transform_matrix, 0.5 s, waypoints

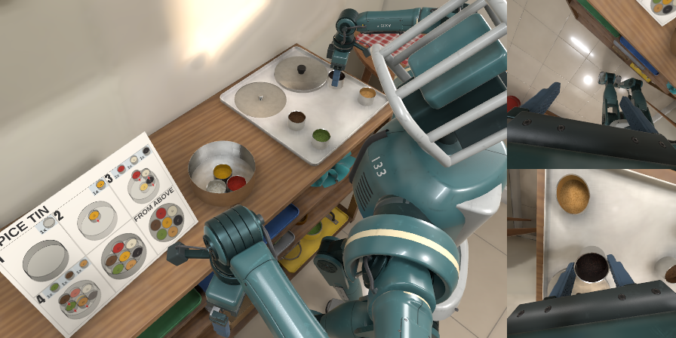R 299 -562 89, 0 -1 -100, -5 100 -1, 57. L 285 350 332, 0 0 -100, 0 -100 0, 110. Base. Camera 171 582 1006, 22 -58 -79, -93 -36 0
right matrix: -0.999 -0.051 -0.004 0.299 -0.051 0.999 -0.012 -0.562 0.005 -0.012 -1.000 0.089; gripper: 0.057
left matrix: 1.000 -0.001 0.001 0.285 -0.001 -1.000 0.000 0.350 0.001 0.000 -1.000 0.332; gripper: 0.110
base: 0.000 0.000 0.000

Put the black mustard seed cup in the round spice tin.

right matrix: -0.990 -0.142 -0.004 0.350 -0.142 0.990 -0.010 -0.466 0.006 -0.009 -1.000 0.133; gripper: 0.047
left matrix: 1.000 -0.001 0.000 0.285 -0.001 -1.000 0.000 0.350 0.000 0.000 -1.000 0.332
